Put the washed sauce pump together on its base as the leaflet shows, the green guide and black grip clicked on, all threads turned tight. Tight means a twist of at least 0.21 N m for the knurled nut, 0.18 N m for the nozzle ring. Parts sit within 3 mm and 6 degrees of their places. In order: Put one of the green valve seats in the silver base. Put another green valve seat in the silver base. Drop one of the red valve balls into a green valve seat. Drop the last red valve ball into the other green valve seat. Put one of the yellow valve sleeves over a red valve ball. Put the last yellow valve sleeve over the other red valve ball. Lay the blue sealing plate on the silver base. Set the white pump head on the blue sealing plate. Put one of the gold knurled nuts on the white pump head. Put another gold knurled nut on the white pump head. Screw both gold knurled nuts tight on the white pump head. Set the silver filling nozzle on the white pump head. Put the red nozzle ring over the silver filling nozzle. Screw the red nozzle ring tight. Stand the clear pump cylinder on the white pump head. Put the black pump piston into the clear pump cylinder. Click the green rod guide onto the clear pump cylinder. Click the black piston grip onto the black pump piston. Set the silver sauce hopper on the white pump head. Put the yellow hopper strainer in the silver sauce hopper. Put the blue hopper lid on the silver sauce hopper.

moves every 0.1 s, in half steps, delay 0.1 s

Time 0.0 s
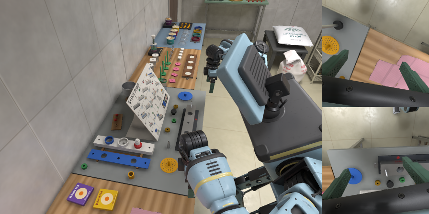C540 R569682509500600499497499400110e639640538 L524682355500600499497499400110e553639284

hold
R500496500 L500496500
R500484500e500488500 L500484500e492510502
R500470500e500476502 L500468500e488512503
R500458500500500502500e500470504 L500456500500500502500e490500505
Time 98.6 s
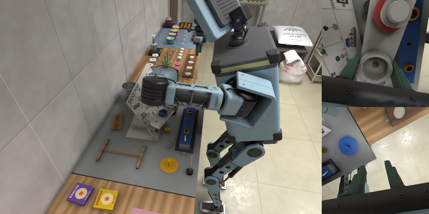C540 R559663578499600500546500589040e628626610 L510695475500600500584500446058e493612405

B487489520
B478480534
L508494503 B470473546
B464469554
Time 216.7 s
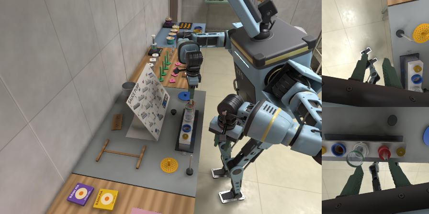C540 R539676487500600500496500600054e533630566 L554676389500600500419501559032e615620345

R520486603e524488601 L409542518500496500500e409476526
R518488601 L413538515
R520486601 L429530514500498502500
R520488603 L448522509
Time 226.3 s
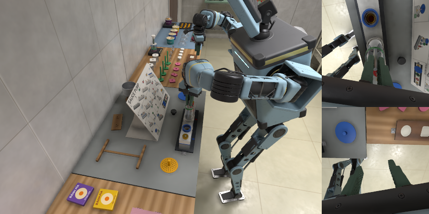C540 R558663582500600500496500600054e611625636 L535683469501600500418501557009e556605398

L500500500500500500511
hold
hold
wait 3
R473506514500500500515 L502472500
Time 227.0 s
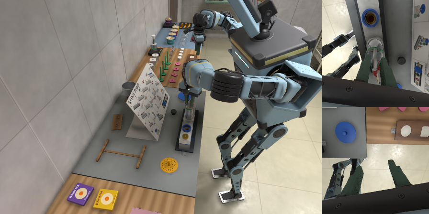C540 R558663582500600500496500600054e611625636 L535683469501600500418501557020e556605398

R443514526 L504444496
R422518535 L512430475
R412522540 L527438448500500500500e539464447
R408522542 L541456425e551472425
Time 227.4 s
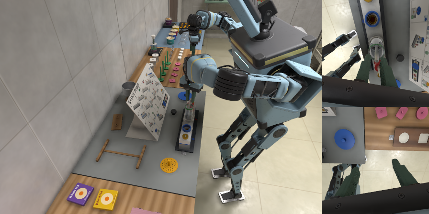C540 R548665587500600500496500600069e606625635 L536674467501600500418501557020e558600395

R408522542 L549476411e559486412
R416518539 L552488405500500500500
R430516532 L550494405
R459510519 L552498405
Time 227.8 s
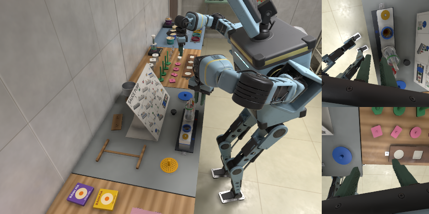C540 R527670597501600500496500600069e593627633 L547667446500600500418500557020e575598372

L552496407e587518418
L552496407e595520424
R500500500 L552496405e602532430
L550496405
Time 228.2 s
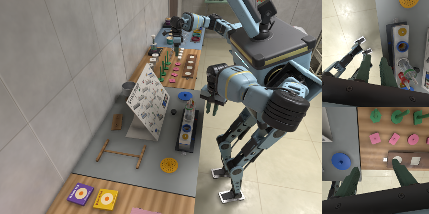C540 R524671598500600500496500600069e592627632 L559666426500600500418500557020e596604355

L548496407
L550496405498500500500
L552496405
L552496405
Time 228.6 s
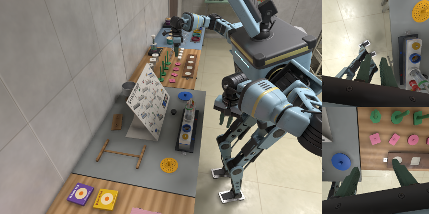C540 R523671598500600500496500600069e592627632 L568665408500600500418500557020e615613346

L550496407
L545496415
L538496428
L521498455
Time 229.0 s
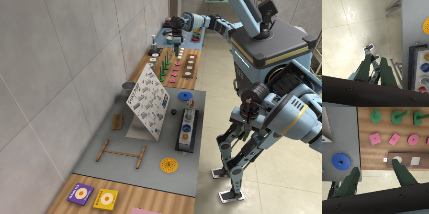C540 R523671598500600500496500600069e592627632 L579664389500600500418499557020e639629344

hold
hold
L498498500
hold
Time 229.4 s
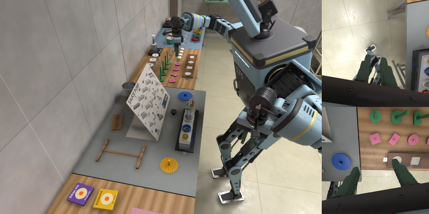C540 R523671598500600500496500600069e592627632 L582664384500600500418500557020e644633345

B503504500
B509510500
B516517500
B522523500
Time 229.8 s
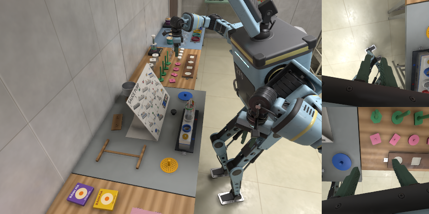C540 R523671597500600500496500600069e591627630 L581663382500600499418500557020e643633343

B527528500
B530532500
B532534500
L500502498 B532534500
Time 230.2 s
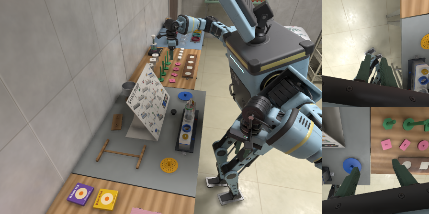C540 R511671582500600500496500600069e578627613 L569664367500600500418500557020e630633326

B530533500
B528530500
B524526500
R502500504 B519521500
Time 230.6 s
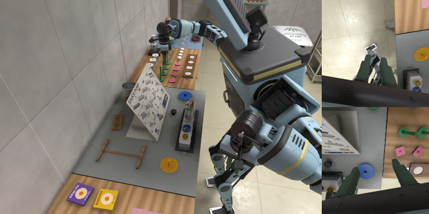C540 R501671567500600500496500600069e569627602 L559664353500600500418500557020e622633315

B513514500
B507507500
hold
hold
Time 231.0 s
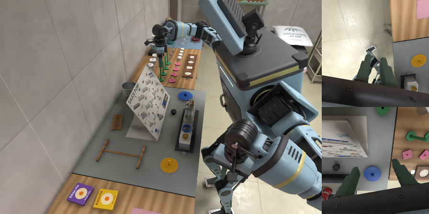C540 R495671560500600501496499600069e564627594 L554664345500600500418500557020e617633307

hold
hold
hold
hold
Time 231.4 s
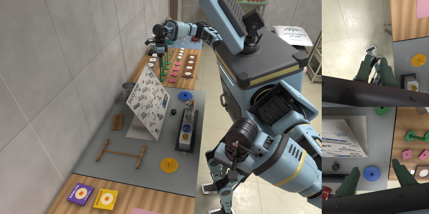C540 R496671561500600500496500600069e564627595 L554664346500600500418500557020e617633307

hold
R498502504
R481514517
R462528532
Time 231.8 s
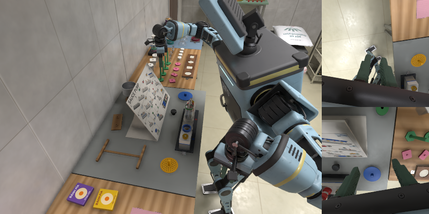C540 R496671561500600500496500600069e564627595 L554664346500600500418500557020e617633307

R445540546
R437544554
R433548558
R434548560
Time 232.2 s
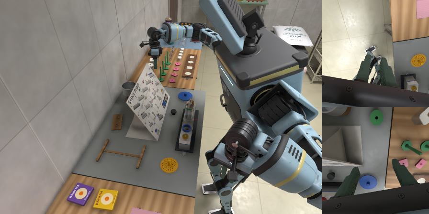C540 R485679570500600500496500600069e559629593 L554664346500600500418500557020e617633307

R433550558498500500500
R433554558
R439560552
R447568543
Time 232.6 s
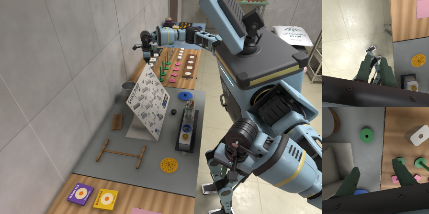C540 R471690583501600499496501600069e548634587 L554664346500600500418500557020e617633307

R461578516
R477584485
R485578459
R487568445
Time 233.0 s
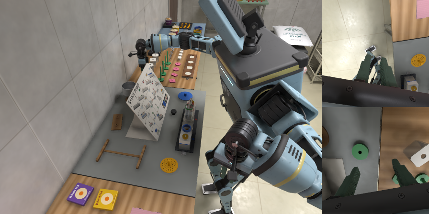C540 R463708586501600500496500600069e538642580 L554664346500600500418500557020e617633307

R489552445
R491538456
R495518476
hold
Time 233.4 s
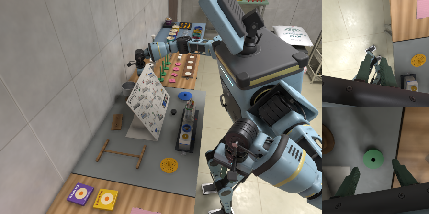C540 R461718576500600500496500600069e536645577 L554664346500600500418500557020e617633307

R500500500
hold
R500504500
R500526502e496504496
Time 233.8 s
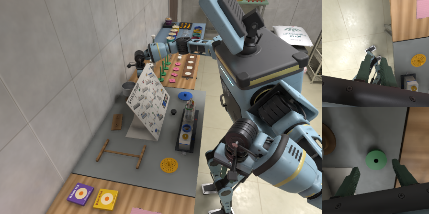C540 R460719575500600500496500600069e535646577 L554664346500600500418500557020e617633307

R500550502e491514489
R500556502
R500546502
R500528500
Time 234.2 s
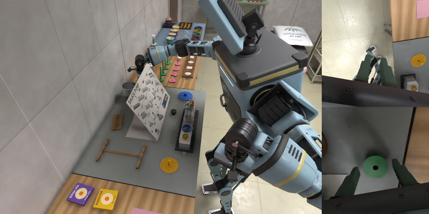C540 R460728576500600500496500600069e534648575 L554664346500600500418500557020e617633307

R500508500
hold
R500500500500500500475
R500500500
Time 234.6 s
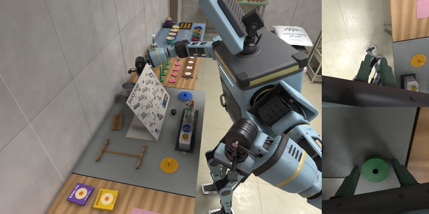C540 R461731576500600500496500600063e533650573 L554664346500600500418500557020e617633307

hold
hold
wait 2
R500466500
R500430500500498500500
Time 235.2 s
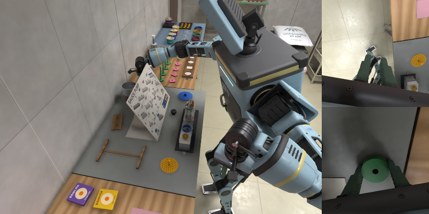C540 R461731575500600500496500600052e533650573 L554664346500600500418500557020e617633307

R500404502
R502396500500496500500
R502388500500494500500
R502390502
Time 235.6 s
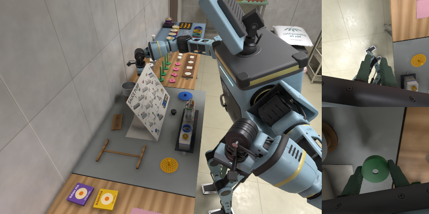C540 R460712575500600500494500600052e536642578 L554664346500600500418500557020e617633307

R502390502500496500500
R500388500500496500500
R502390500500496498500
R506390496500496498500
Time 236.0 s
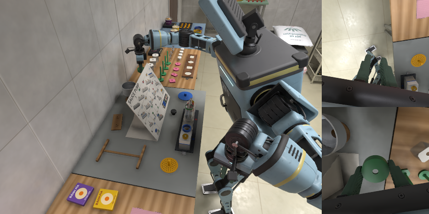C540 R461685576499600500491500600052e538632581 L554664346500600500418500557020e617633307

R515394483500494500500
R526402468
R541422447500496500500e519472513
R554444431500496498500
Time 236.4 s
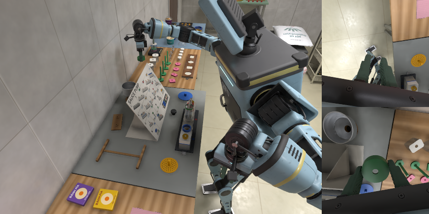C540 R464665572499600500488500599052e539627582 L554664346500600500418500557020e617633307

R563470420500496498500
R567490414500496498500
R567498414500496498500
R569500412498496500500
